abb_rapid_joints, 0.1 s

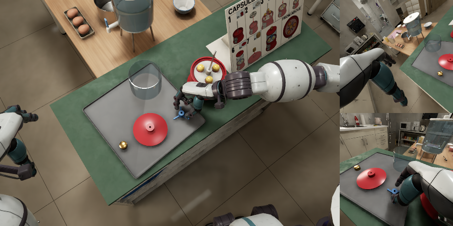R joints 112 22 -84 111 63 -53 66, 610 246 44, -28 37 -88, 81 59 0, 17, tips 21 32 153, 23 84 155, 9 54 92. L joints 30 76 56 102 82 -106 0, 492 696 326, 0 0 -100, -100 0 0, 119, tips 21 14 152, 30 -130 154, 6 -130 154. Torso joints 332. Camera 271 401 962, 34 -10 -93, -21 -98 3
T_ROB_R: MoveAbsJ [112.1,22.2,-84.2,111.1,63.1,-53.2,66.1], vmax, fine, tool0;
T_ROB_R: g_MoveTo 16.7;
T_ROB_R: Set_thumb [21.2,31.8,152.9];
T_ROB_R: Set_index [22.6,83.8,155.0];
T_ROB_R: Set_middle [8.8,54.0,92.5];
T_ROB_L: MoveAbsJ [29.8,76.3,55.6,101.6,82.3,-105.6,0.2], vmax, fine, tool0;
T_ROB_L: g_MoveTo 119.0;
T_ROB_L: Set_thumb [21.4,13.5,151.9];
T_ROB_L: Set_index [29.9,-129.6,153.6];
T_ROB_L: Set_middle [5.7,-130.1,154.5];
Set_torso [331.6];

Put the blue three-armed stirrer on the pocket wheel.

T_ROB_R: MoveAbsJ [111.2,21.9,-84.5,110.9,61.8,-53.0,66.5], vmax, fine, tool0;
T_ROB_R: g_MoveTo 5.9;
T_ROB_R: Set_thumb [21.2,40.2,152.9];
T_ROB_R: Set_index [23.3,78.5,154.9];
T_ROB_R: Set_middle [8.7,54.0,92.6];
